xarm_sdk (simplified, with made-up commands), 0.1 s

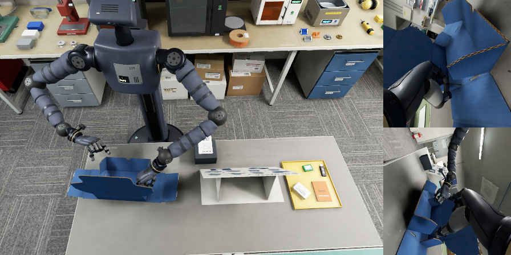R 430 -139 133, 60 46 -65, -16 87 46, 64, tips 15 -8 124, 15 99 126, 6 44 74, -10 40 66, -21 39 59. L 552 100 43, 46 0 -89, -23 97 -12, 0, tips 16 -36 105, 20 -51 107, 7 -45 63, -10 -43 55, -22 -42 51. Base. Camera 934 360 1186, -56 -4 -83, -7 100 0
right.set_servo_cartesian([430.3, -139.0, 133.0, 144.9, 36.8, 167.8])
right.set_gripper_position(569)
right.move_thumb(14.8, -7.7, 124.2)
right.move_index(14.8, 99.2, 125.7)
right.move_middle(6.3, 43.8, 73.9)
right.move_ring(-9.7, 40.5, 65.9)
right.move_little(-20.9, 38.9, 59.1)
left.set_servo_cartesian([552.4, 100.0, 43.0, -172.0, 26.3, -163.0])
left.set_gripper_position(0)
left.move_thumb(15.6, -36.4, 105.5)
left.move_index(19.6, -51.1, 106.9)
left.move_middle(6.8, -44.6, 62.6)
left.move_ring(-10.5, -42.7, 55.4)
left.move_little(-21.9, -41.8, 50.6)
base.move(0.0, 0.0, 0.0)

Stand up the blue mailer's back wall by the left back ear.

right.set_servo_cartesian([430.8, -140.4, 131.2, 144.3, 38.2, 167.9])
right.set_gripper_position(570)
right.move_thumb(15.0, -7.2, 124.1)
right.move_index(14.8, 101.1, 125.1)
right.move_middle(6.3, 44.0, 73.8)
right.move_ring(-9.7, 40.5, 66.1)
right.move_little(-21.4, 39.1, 58.6)
left.set_servo_cartesian([554.4, 104.1, 32.9, -172.6, 25.9, -162.9])
left.move_thumb(22.6, -53.4, 95.5)
left.move_index(22.6, -37.1, 98.9)
left.move_middle(6.8, -44.7, 62.5)
left.move_ring(-10.6, -42.6, 55.6)
left.move_little(-21.4, -41.8, 50.4)
